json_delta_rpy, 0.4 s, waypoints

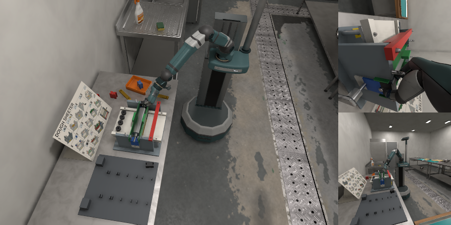R 614 -501 159, 2 -68 -73, 100 3 0, 11, tips 15 28 124, 15 63 125, 7 44 63. Base. Camera 1497 -209 1305, -59 -8 -80, -17 99 2

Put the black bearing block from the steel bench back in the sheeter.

{"arm": {"position": {"x": 0.0, "y": 0.4, "z": 0.1}, "grip": 0.18, "thumb": {"thumb_x": 0.0, "thumb_y": -4.7, "thumb_z": 0.1}, "index": {"index_x": 0.0, "index_y": 4.9, "index_z": 0.2}, "middle": {"middle_x": 0.0, "middle_y": 0.1, "middle_z": 0.1}}}
